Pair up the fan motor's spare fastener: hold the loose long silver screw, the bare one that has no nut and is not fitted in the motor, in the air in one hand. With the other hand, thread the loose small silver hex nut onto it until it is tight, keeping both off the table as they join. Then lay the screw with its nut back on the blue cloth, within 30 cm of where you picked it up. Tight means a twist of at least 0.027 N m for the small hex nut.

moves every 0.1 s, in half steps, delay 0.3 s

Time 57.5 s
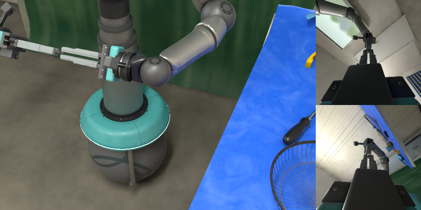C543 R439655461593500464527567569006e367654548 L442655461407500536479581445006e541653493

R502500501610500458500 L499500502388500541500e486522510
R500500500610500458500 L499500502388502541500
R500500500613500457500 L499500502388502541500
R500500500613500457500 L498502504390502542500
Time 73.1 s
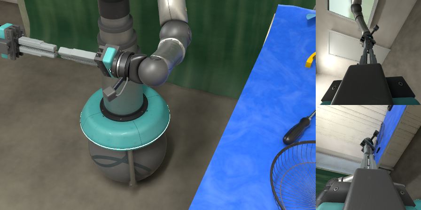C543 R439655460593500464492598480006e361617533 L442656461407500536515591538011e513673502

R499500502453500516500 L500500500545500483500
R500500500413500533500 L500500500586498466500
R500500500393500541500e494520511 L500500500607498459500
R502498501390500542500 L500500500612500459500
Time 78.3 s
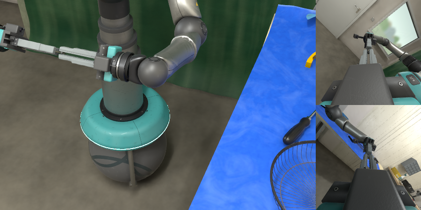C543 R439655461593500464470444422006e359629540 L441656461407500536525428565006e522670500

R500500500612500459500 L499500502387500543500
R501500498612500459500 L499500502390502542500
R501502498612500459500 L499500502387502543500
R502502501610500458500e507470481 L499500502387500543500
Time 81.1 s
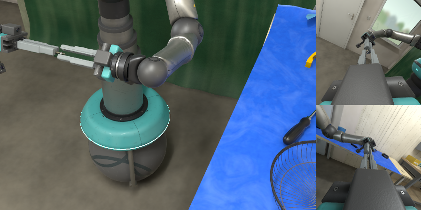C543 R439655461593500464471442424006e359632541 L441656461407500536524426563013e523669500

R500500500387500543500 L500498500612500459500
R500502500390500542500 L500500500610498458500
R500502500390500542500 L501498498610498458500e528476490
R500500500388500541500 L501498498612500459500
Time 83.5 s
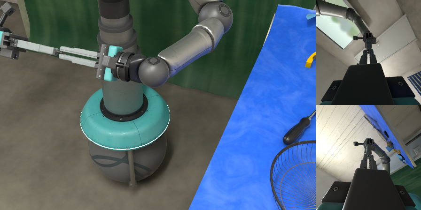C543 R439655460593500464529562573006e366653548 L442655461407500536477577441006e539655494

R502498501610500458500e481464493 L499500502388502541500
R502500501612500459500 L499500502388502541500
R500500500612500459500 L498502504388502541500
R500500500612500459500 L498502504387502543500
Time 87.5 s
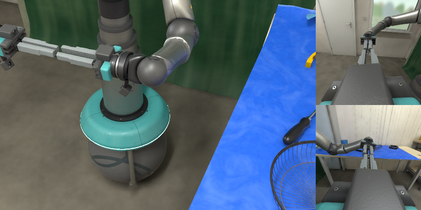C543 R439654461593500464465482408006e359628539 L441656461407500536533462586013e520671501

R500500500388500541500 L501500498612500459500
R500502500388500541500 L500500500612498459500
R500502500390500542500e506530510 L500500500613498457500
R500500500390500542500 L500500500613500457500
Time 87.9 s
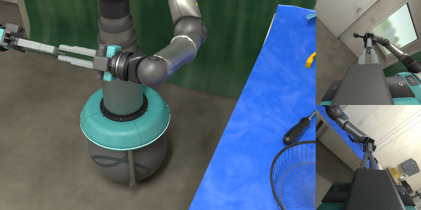C543 R439654461593501464483413454006e359635542 L441656461407500536511405528013e525668499

R500500500388500541500 L500500500612500459500
R500500500388500541500e508528511 L500500500610498458500
R501500498390500542500 L500500500610498458500
R501500498390500542500 L501498498612498459500
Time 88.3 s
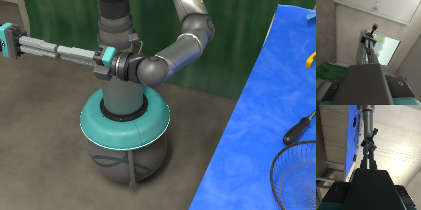C543 R439655461593500464513406532006e361641545 L441656461407500536480416450013e530665498

R500500500390500542500 L501498498612500459500
R500500500390500542500e512526506 L502500501612500459500
R500500500388500541500 L500500500612498459500
R501500498390500542500 L501500498610498458500
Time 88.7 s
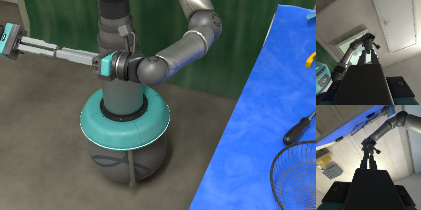C543 R439655461593500464534466588006e363648546 L441655461407500536464487407013e535661496

R498500499398500539500 L501500498604500462500e520470488
R500498500435500525500 L501500498567500476500
R500500500475500509500
hold
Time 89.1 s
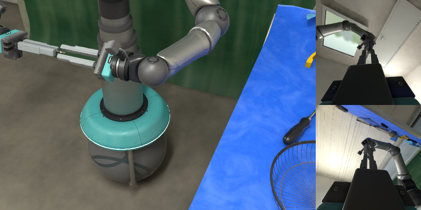C543 R439655461593500464531550581006e366653548 L441655461407500536473567431013e539655493

hold
L499500502500500500487
hold
L500500500
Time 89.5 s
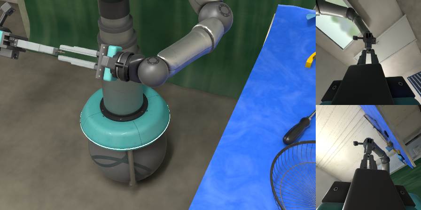C543 R439655461593500464527567569006e367654548 L441655461407500536479581446013e539654493

hold
R500500500506500497500 L500500500492500503500
R500500500545500483500 L500500500453500516500
R500500500586500468500e483474493 L500500500414500532500
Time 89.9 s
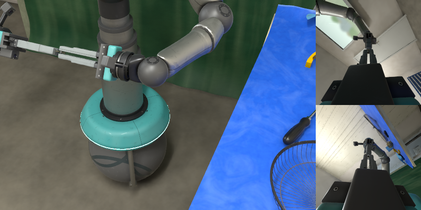C543 R439655461593500464527567569006e367654548 L441655461407500536478581446006e539654493

R500500500607500459500 L499500502393500541500
R500500500611500456500 L499500502388502541500
R500500500610500458500 L499500502388502541500
R500500500612500459500e484464492 L499502502388502541500
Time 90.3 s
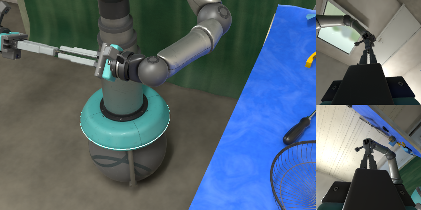C543 R439655461593500464535528590006e365650547 L441655461407500536468548418006e537658495

R500500500612500459500 L498502504390502542500
R500498500612500459500 L498500504388502541500
R499500497612502459500 L499500502387502543500
R501500498612502459500 L499500502387502543500
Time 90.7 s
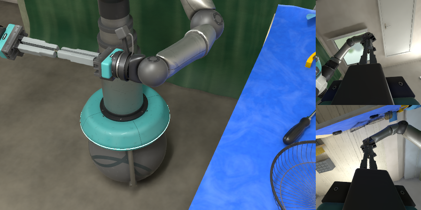C543 R439655461593500464530444578006e362644545 L441655461407500536467463413006e532663497

R501500498612500459500e490466488 L498502504388502541500e480516508
R498498499611500456500 L498500504388502541500
R499498497613502457500 L498500504387502543500
R499500497612500459500 L498500504387502543500
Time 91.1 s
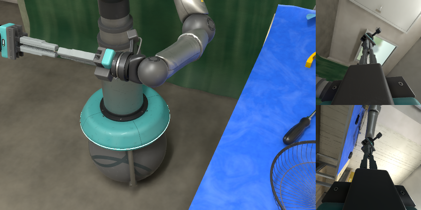C543 R439655461593500464504401510006e360638543 L441656461407500536489405470006e528667499

R501500498610500458500e499462481 L499500502388502541500
R501500498610500458500 L499500502388502541500
R501498498612500459500 L499500502387502543500
R501500498612500459500 L499500502387502543500
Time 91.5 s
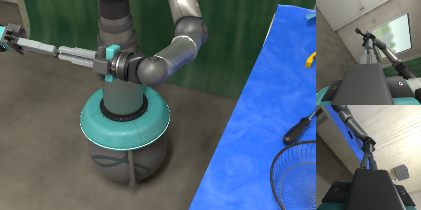C543 R439655461593500464475428435006e359631540 L441656461406500535518415549006e522670501

R501498498610500458500 L499500502390502542500
R501498498610500458500 L499500502390502542500
R501500498610500458500 L499500502388502541500
R501500498611500456500 L499500502387502543500
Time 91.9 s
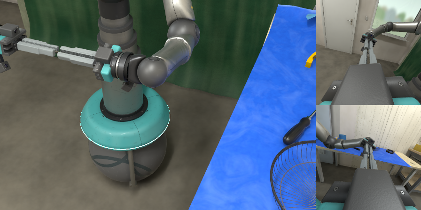C543 R439655461593500464464507407006e359625537 L441656461407500536535485592006e517672502

R501500498611500456500 L499500502387502543500
R500500500604500462500e509468482 L497500501396502540500
R500498500567500476500 L499500502432500526500
R503498499525500491500 L500500500475500509500
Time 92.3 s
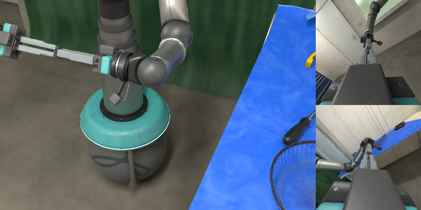C543 R439655461593500464479581445006e360619534 L441656461407500536527566570006e513674502

hold
hold
L499500502500500500510
L499500502500500500507
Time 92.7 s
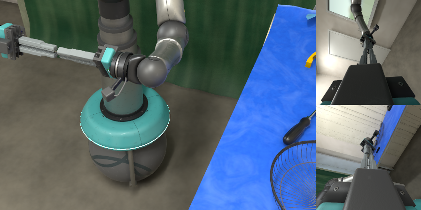C543 R439655460593501464492598481006e361616533 L441656461407500536515591538006e511674503

hold
hold
R500500500492500503500 L500500500508500497500
R500500500455500517500 L500498500545500483500
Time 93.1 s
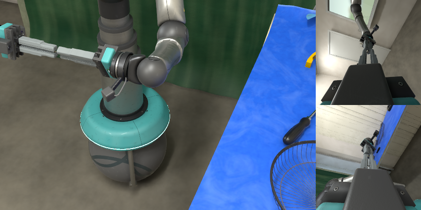C543 R439655460593500464492598481006e361616533 L441656461407500536515591538013e512674503

R499500502415500533500 L500500500586500468500e521494495
R501500503393500541500 L500500500606500461500
R502500501390500542500 L501500498610500458500
R500500500390500542500 L501498498611500456500
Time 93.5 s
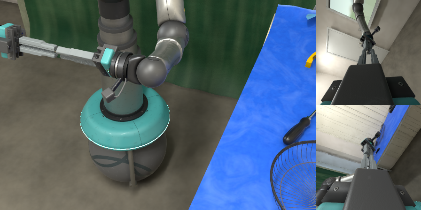C543 R439655460593500464484590460006e360619534 L441656461407500536522579557013e513673502

R500500500390500542500e497522510 L500500500611500456500
R500500500390500542500 L502500501610498458500
R499500502390500542500 L502500501612498459500
R499500502387500543500 L500500500613500457500
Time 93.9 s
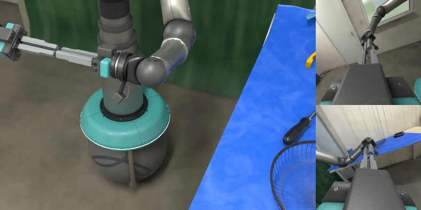C543 R439654461593500464465525410006e359625538 L441656461407500536536504593013e518672501

R500500500387500543500 L500500500613500457500
R500500500390500542500 L500498500610500458500
R500500500390500542500 L500500500610498458500
R500502500390500542500 L500498500612498459500
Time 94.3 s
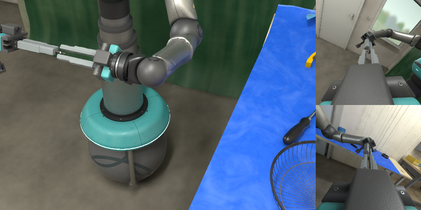C543 R439655461593500464471442424006e359631541 L441656461407500536525426563013e522670500

R500502500390500542500e505528512 L500500500612500459500
R502500501388500541500 L500500500613500457500
R500500500388500541500 L501500498613500457500
R500502500390500542500 L501498498610498458500
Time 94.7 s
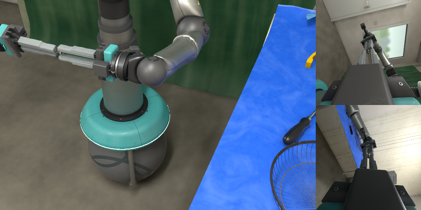C543 R439655461593500464497400492006e360638543 L441656462407500536496401488013e527667499

R500500500390500542500e508524506 L500500500610498458500
R501500498390500542500 L502500501612500459500
R501500498390500542500 L500500500612500459500e524474488
R500500500390500542500 L501498498612498459500
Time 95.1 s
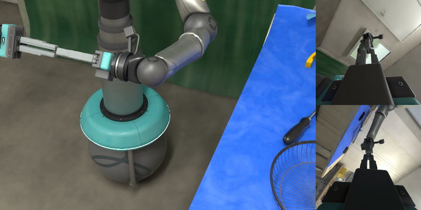C543 R439655461593500464526430566006e362644546 L441655461407500536470446421013e532663497

R500500500389500544500 L500500500610498458500
R500500500390500542500 L500500500610498458500
R499500497396500538500e516524504 L501500498604500462500
R500500500435500525500 L501500498567500476500
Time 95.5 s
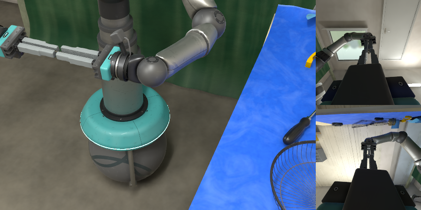C543 R439655461593500464536509593006e365651547 L441655462407500536466530411013e537658495

R500498500475500509500 L500500500525500491500
hold
hold
L500500500500500500487
